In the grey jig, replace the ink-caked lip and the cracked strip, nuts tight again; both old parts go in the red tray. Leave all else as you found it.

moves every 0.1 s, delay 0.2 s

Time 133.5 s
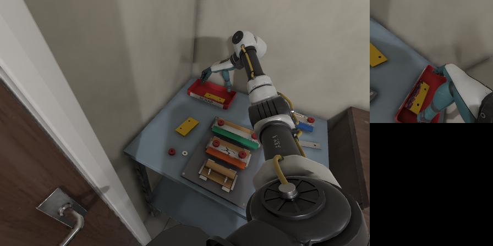C547 R542614421497600499410498544096t515481619i521608623m504612622r488613618l472609599e562578334 E461544

Re493484500
Rl499502498e492482500
R500498498e492482501
Re492483501
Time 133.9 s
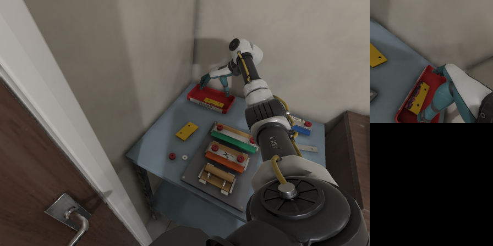C546 R540621422497600499410497544096t515481619i521609623m504612622r488613618l472610598e559580335 E461544

R500498497
R499497497e497493501
hold
hold
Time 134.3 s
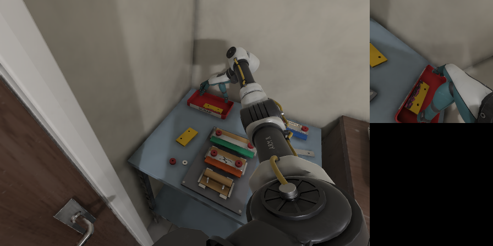C545 R539627424497600499410497544096t515481619i521609623m504612622r488613618l471611597e556580337 E461544

hold
R500496490500495500500
R500495482500489500500
R500495470501481500500
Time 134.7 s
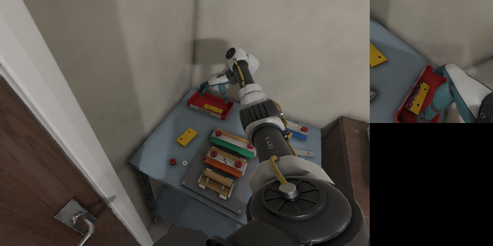C545 R539628424497600499410498544096t515481619i521609623m504612622r488613618l471611597e555580337 E461544

R500494459501472500500
R500495450500466500500
R499497447499463500500
R499500449499464501500
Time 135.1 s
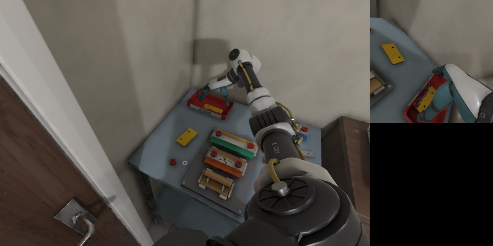C545 R539627413497600499402498518096t515481619i521609623m504612622r488613618l471611597e564583332 E461544

R500501454499468501500
R500501465499476500500
R500500478500485500500
R500499489500493500500
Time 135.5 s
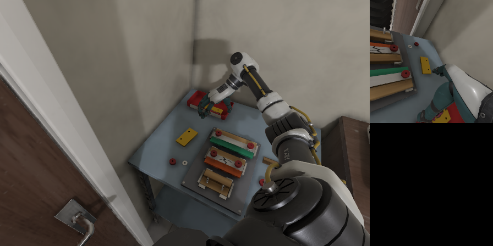C545 R539627392498600497406498467096t515481619i521609623m504612622r488613618l471611597e575584327 E461544

hold
hold
hold
R499498498
